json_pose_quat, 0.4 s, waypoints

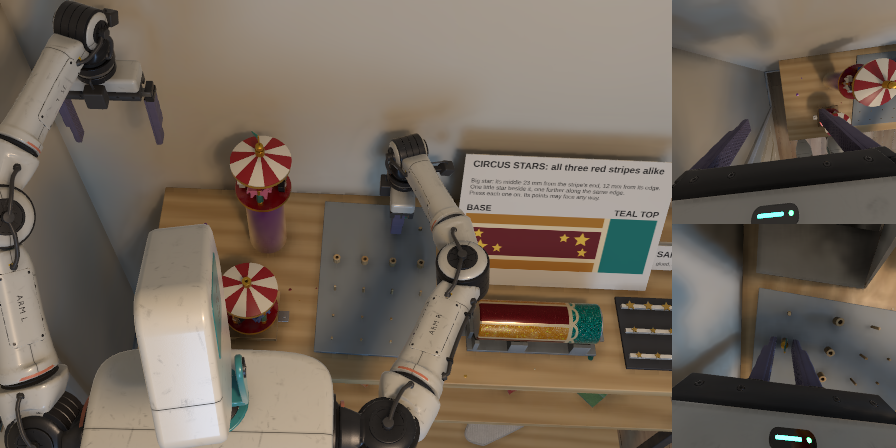R 615 -302 36, 0 0 -100, -100 3 0, 29. L 560 215 398, 0 0 -100, 0 -100 0, 128. Base. Camera -253 -147 1483, 51 -1 -86, 2 -100 3
{"right": {"position": [0.615, -0.302, 0.036], "rotation": [0.001, 0.697, -0.717, 0.003], "gripper": 0.029}, "left": {"position": [0.560, 0.215, 0.398], "rotation": [0.000, -1.000, 0.000, -0.001], "gripper": 0.128}, "base": [0.000, 0.000, 0.000]}

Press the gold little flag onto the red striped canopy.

{"right": {"gripper": 0.000}, "left": {"position": [0.559, 0.215, 0.398]}}
